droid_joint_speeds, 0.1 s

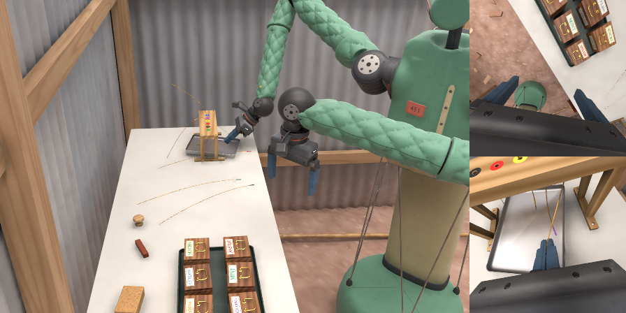R joints 42 122 -93 137 3 -45 120, 317 -736 822, 49 -50 -71, -71 -71 0, 0. L joints 94 15 -80 88 -87 101 -107, 782 -115 1092, 0 0 -100, 0 -100 0, 110. Torso joints 617. Camera 1665 442 1740, -67 -56 -49, -65 76 0

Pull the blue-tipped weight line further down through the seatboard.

[0.33, -0.10, -0.51, 0.04, -0.94, -0.53, 0.45, 1.00, 0.00, 0.00, 0.00, 0.00, 0.00, 0.00, 0.00, 0.00, 0.000]
